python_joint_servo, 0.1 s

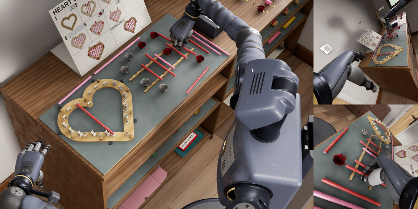R joints -10 62 25 49 94 -91 -105, 296 -667 30, -4 -3 -100, 56 83 -4, 0, tips 15 36 124, 16 55 126, 6 44 73, -10 40 65, -21 39 59. L joints 71 18 -46 45 108 -81 -70, 660 70 247, -3 -40 -91, -5 91 -40, 96, tips 15 12 123, 21 -106 124, 4 -106 125, -13 -107 122, -28 -104 102. Torso joints 709. Camera 296 711 1621, 3 -56 -83, -99 -14 5
right.servo_j([-0.176, 1.084, 0.440, 0.860, 1.640, -1.597, -1.831])
right.gripper.move(0.000)
right.move_thumb(0.015, 0.036, 0.124)
right.move_index(0.016, 0.055, 0.126)
right.move_middle(0.006, 0.044, 0.073)
right.move_ring(-0.010, 0.040, 0.065)
right.move_little(-0.021, 0.039, 0.059)
left.servo_j([1.236, 0.313, -0.807, 0.779, 1.884, -1.422, -1.220])
left.gripper.move(0.096)
left.move_thumb(0.015, 0.012, 0.123)
left.move_index(0.021, -0.106, 0.124)
left.move_middle(0.004, -0.106, 0.125)
left.move_ring(-0.013, -0.107, 0.122)
left.move_little(-0.028, -0.104, 0.102)
torso.move(0.709)

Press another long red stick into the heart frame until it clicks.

right.servo_j([-0.177, 1.084, 0.441, 0.861, 1.640, -1.597, -1.830])
right.move_thumb(0.018, 0.061, 0.113)
right.move_index(0.021, 0.031, 0.114)
right.move_middle(0.006, 0.044, 0.070)
right.move_ring(-0.010, 0.040, 0.062)
right.move_little(-0.020, 0.039, 0.056)
